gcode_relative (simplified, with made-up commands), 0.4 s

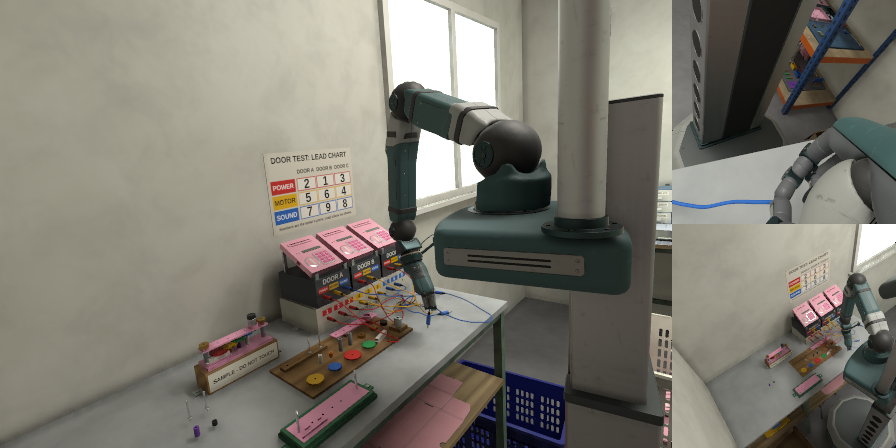R 298 -194 85, -7 -33 -94, -50 83 -25, 0, tips 18 39 107, 20 52 108, 7 44 65. Camera -76 733 527, 58 -79 -18, -81 -57 -10

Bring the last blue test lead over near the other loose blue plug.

G91 G1 X18.4 Y45.6 Z-25.0 A0.5 B0.6 C9.3 S0.0
